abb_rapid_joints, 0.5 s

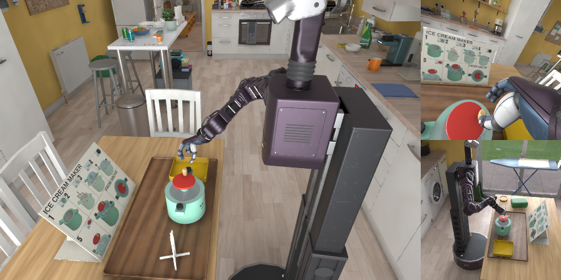R joints 34 63 -70 132 10 -69 111, 411 -172 271, 17 34 -93, 90 -44 0, 34, tips 12 16 105, 20 63 105, 5 63 105, -8 34 55, -18 33 50. Torso joints 850. Base. Camera 164 677 956, 14 -82 -56, -99 -16 -2
MoveAbsJ [34.3,63.4,-70.5,132.4,10.2,-69.0,111.3], vmax, fine, tool0;
g_MoveTo 33.7;
Set_thumb [12.1,16.3,104.6];
Set_index [20.1,62.6,105.1];
Set_middle [5.4,62.6,105.4];
Set_ring [-8.5,33.9,55.3];
Set_little [-18.2,32.8,50.2];
Set_torso [849.5];
Set_base [0.0,0.0,0.0];

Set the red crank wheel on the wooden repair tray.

MoveAbsJ [33.2,62.8,-70.9,131.0,8.5,-68.2,112.0], vmax, fine, tool0;
Set_thumb [12.2,16.0,104.6];
Set_index [20.1,62.7,105.1];
Set_middle [5.4,62.8,105.5];
Set_ring [-8.5,33.9,55.4];
Set_little [-18.0,32.8,50.3];
Set_base [0.1,0.0,0.0];
